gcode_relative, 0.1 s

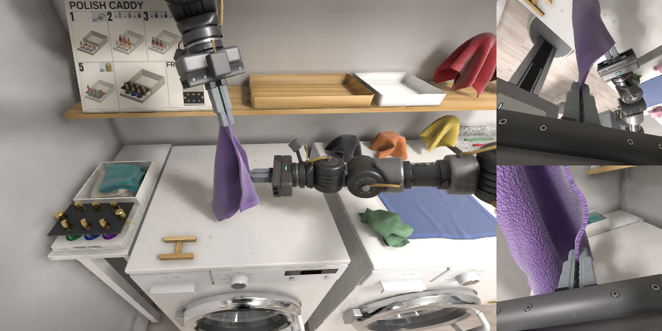R 540 -21 165, 20 96 -17, 98 -20 1, 4. L 508 21 354, -31 -23 -92, 53 -85 3, 3. Base. Head -3 41. Camera 134 -4 558, 75 -4 -66, -5 -100 0

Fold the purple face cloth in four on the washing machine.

T1 G91 G1 X2.0 Y-1.6 Z4.0 A-0.8 B0.0 C0.7 S5.1
T2 G91 G1 X1.9 Y2.0 Z-0.7 A0.1 B-0.5 C-1.5 S0.0
